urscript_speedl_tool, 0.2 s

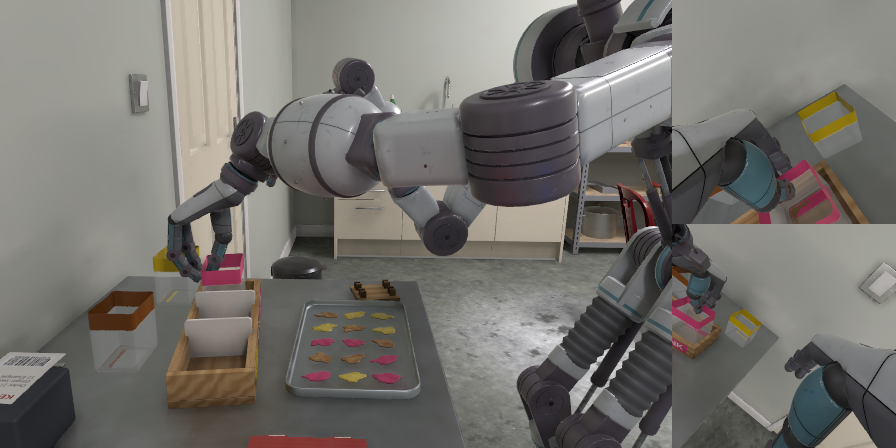R -75 209 1194, 0 100 0, -99 0 -10, 119, tips 21 -14 152, 30 130 154, 6 130 155. L -234 319 898, 1 100 0, 100 -1 5, 2, tips 21 -46 153, 30 -68 155, 6 -69 155. Base. Camera 418, 0 26 97, 100 0 0

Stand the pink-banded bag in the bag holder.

speedl(in_tool([0.000, 0.000, 0.000, 0.00, 0.00, 0.00]), a=5) # right
rq_move(0) # right
set_thumb([0.000, 0.000, 0.000]) # right
set_index([0.000, 0.000, 0.000]) # right
set_middle([0.000, 0.000, 0.000]) # right
speedl(in_tool([0.001, 0.000, -0.016, 0.00, 0.00, 0.00]), a=5) # left
rq_move(208) # left
set_thumb([0.000, 0.011, -0.002]) # left
set_index([0.000, -0.018, -0.009]) # left
set_middle([0.000, -0.011, -0.001]) # left
set_base([0.000, 0.000, 0.00])
